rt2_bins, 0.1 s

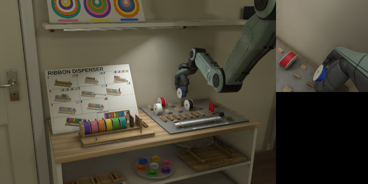R 733 -334 86, 1 0 -100, 94 -33 1, 33, tips 19 20 148, 19 91 150, 8 52 80, -13 49 71. Base. Camera -320 851 542, 74 -61 -28, -64 -77 0

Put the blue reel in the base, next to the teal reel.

0 126 135 138 129 129 128 216 128 128 128 128 128 128 128 128 127 128 128 128 128 128 128
